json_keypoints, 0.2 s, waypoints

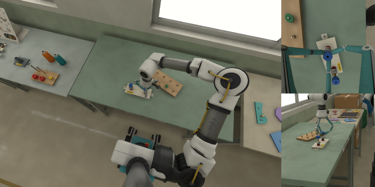R 438 76 944, 0 0 -100, -70 72 0, 23, tips 0 -18 166, 15 7 166, -15 11 167. Camera 94 11 1804, 34 10 -93, 28 -96 0
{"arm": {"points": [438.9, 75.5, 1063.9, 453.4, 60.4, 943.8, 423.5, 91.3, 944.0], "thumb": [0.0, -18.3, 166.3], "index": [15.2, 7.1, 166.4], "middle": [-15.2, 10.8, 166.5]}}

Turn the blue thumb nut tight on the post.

{"arm": {"points": [437.8, 75.6, 1064.4, 442.5, 62.5, 944.3, 432.6, 89.7, 944.5], "thumb": [0.0, -13.1, 163.9], "index": [7.5, 6.8, 163.0], "middle": [-12.0, 2.4, 163.6]}}
